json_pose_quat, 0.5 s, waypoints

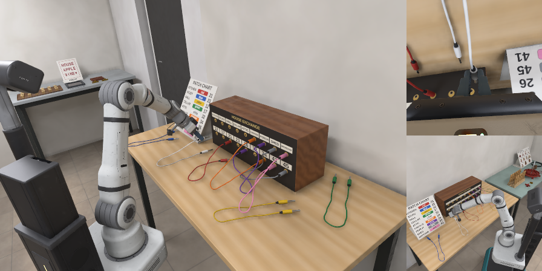R 637 -20 75, 46 -34 -82, 59 81 0, 12. Base. Camera -424 -698 682, 77 48 -43, 48 -87 -11
{"arm": {"position": [0.637, -0.020, 0.075], "rotation": [0.284, 0.297, 0.907, -0.094], "gripper": 0.012}, "base": [0.000, 0.000, 0.000]}

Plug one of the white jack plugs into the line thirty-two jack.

{"arm": {"position": [0.561, -0.173, 0.154], "rotation": [0.285, 0.264, 0.918, -0.081], "gripper": 0.000}}
